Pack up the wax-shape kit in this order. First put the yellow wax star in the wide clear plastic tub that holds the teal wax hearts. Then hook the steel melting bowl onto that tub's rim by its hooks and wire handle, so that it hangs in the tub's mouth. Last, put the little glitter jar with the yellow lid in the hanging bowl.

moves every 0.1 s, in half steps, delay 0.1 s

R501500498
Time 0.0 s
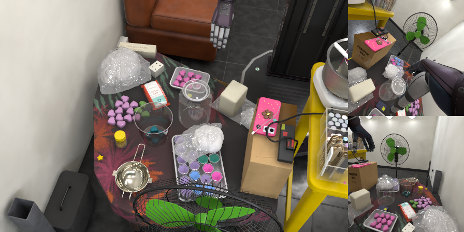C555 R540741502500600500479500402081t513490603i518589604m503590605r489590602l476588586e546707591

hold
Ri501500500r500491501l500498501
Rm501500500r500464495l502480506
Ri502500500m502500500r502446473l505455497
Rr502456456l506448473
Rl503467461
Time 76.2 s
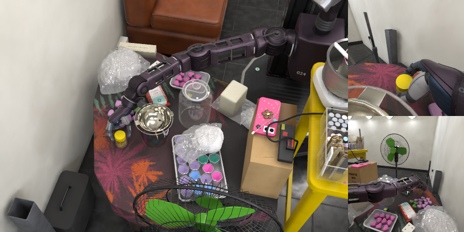C555 R448821451512579440403498478043t512512604i520567606m506566606r491533556l482532550e521788521

Rt500504500i500495500m500494500
Rt500504500i500494500m500497500
Rt500499500i500494500m500500499
Rt500501500i500499500m500498499
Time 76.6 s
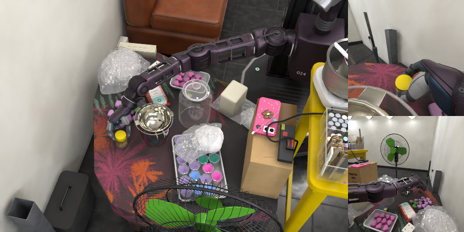C555 R448821451512579440403498478036t512513605i520562606m506562606r491533556l482532550e521788521

Rt501507499i499498499m500495499r500501499
Rt501512498i499497499m500494499r500500497l501500498
hold
Ri500495499
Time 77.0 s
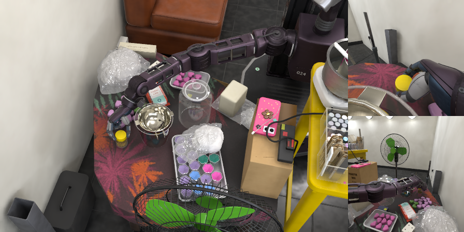C555 R448821451512579440403498478034t513514604i520561605m506561605r491534554l482532549e521788521

Rm499494498r500500498l501500498
Rr500500498
Rr500500498l500500498
R502492501
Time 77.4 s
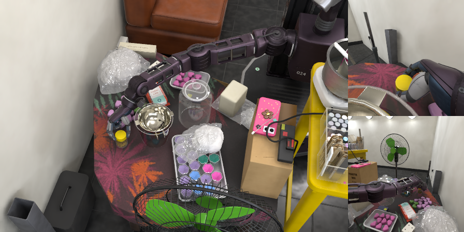C555 R448821451512579440403498478034t513514604i520561605m505560605r492533551l483533546e521788521

R502480501r500500498l500500498
R504460500
R510440502
R515424505502502501500r500501498l500501499
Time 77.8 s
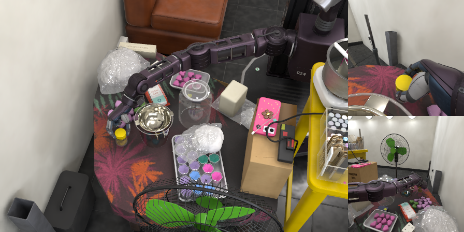C555 R448814451512579440403498478034t513514604i520561605m505560605r492533550l482533545e521785522

R520412505
R524406505
R524404505499500502500
R526406506
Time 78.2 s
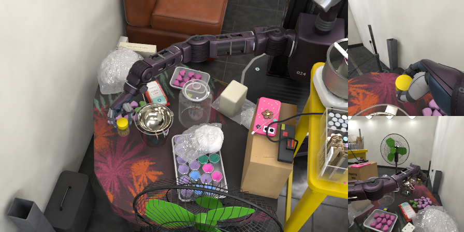C555 R452799452511580441402498479034t513514604i520561605m505560605r492534548l482533544e520781526

R528408506501500503500
R542424509501502503500
R562452514500502504500
R578478517500502504500
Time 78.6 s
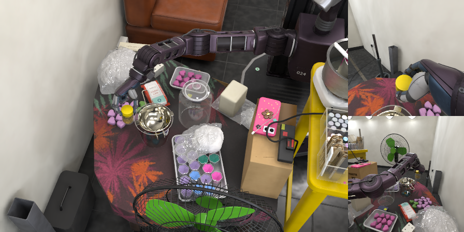C555 R459782453509580441402496480034t513514604i520561605m505560605r492534548l482534544e520776529

R585496520502502505500t499510499r500501499l500501499
R588506519503502504500
R586510518501502503500
R568510514501502503500
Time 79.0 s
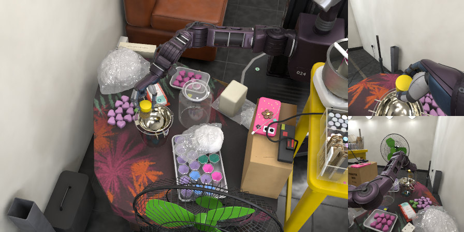C555 R477781458503581441402491482034t511514604i520561605m505560605r492535547l482534543e519780545

R538506509
hold
Rt502510499m501494499r500501499l500501500
R501500498501498498500
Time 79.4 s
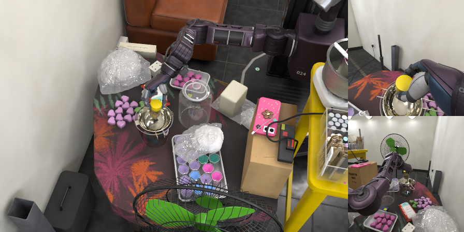C555 R482782459503581442402491483034t511514604i520561605m505560605r492535547l482535543e519780547

hold
hold
hold
R500520500
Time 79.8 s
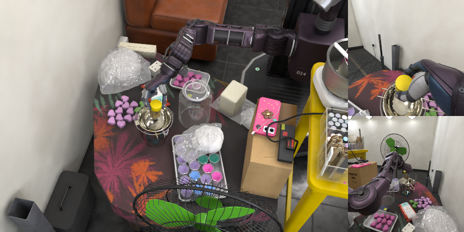C555 R482782459503581442402492482034t512514605i520561605m506560606r492536547l482535543e519780547

R500542500
R500554500
R500552500
R500548500
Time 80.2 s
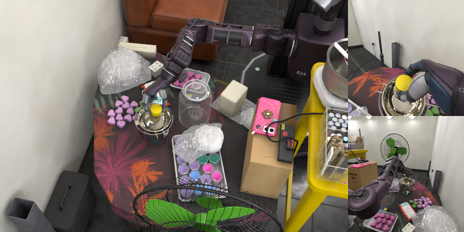C555 R481792458504581442402492482034t512514605i520561605m506560606r492536547l482535543e520781550

R500540500
R500528500
R502518501
R502516501
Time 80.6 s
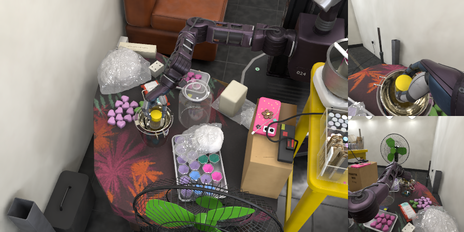C555 R481798458504581442402492482034t512514605i520561605m506560606r492536547l482535543e520782552

R502514501
hold
R500502500
hold
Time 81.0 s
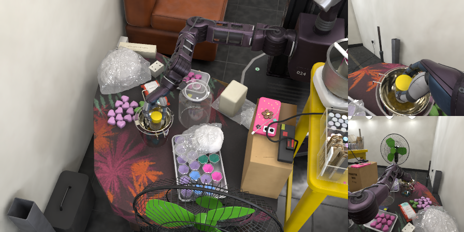C555 R481800459503581442402491482034t513514605i520561605m506560606r492536547l482535543e520782553

hold
hold
Rt500505499i499498500m499497499
Rt499500500i500499500m500499500
Rt500498500i500502500m500502500
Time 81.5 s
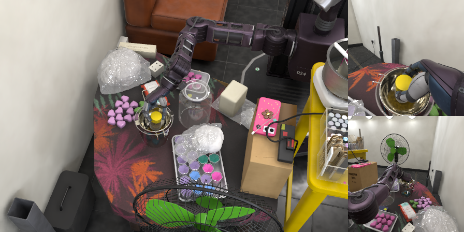C555 R481800459504581442402492482035t513513605i520561605m506560606r492536547l482535543e520782553

Rt500496500i500504500m501504500
Rt500490500i500511500m500514500r500500501l500500501
Rt500492500i500510500m500513499r500498505l501498504
Rt500496500m499508499r500499504l500499503
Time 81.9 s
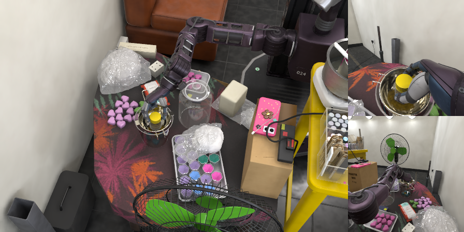C555 R481800458504581442402492482053t513505605i520570605m506572606r492535548l482535544e520782553

Rl501498504
R503488499m499499500r500500502l500500503
R503472499
R503456499l500500501
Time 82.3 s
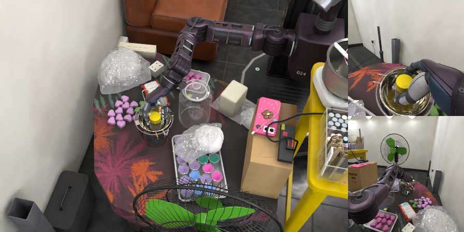C555 R481799458504581442402492482055t513505605i520573605m505573605r492534552l482534548e520782553

R502448501r500500502l500500501
R510438502499500506500
R522426504499500513500
R533418505497500516500r500500502l501499501
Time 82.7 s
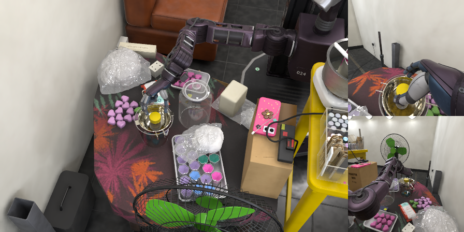C555 R483786459500581442402488482055t513505605i520573605m505573605r492534554l482534549e520781550

R539412505496500518500
R533432505497500516500
R519464502
hold
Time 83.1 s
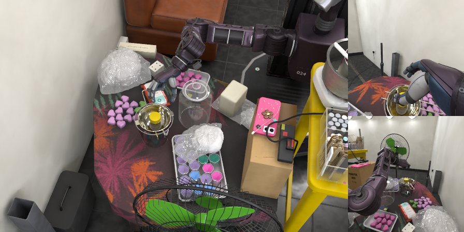C555 R489773460492580440404478483055t513505605i520573605m505573605r492534555l483533550e519780548

hold
R500500500
hold
hold
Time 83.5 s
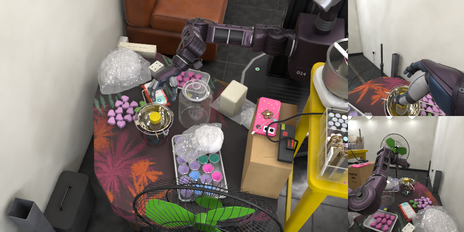C555 R489773460492580440404478483055t513505605i520573605m505573605r492534555l483533550e519780548

hold
hold
hold
hold
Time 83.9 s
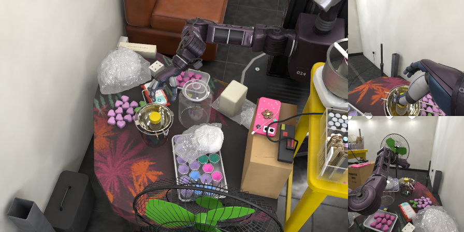C555 R489773460492580440404478483055t513505605i520573605m505573605r492534555l483533550e519780548

done
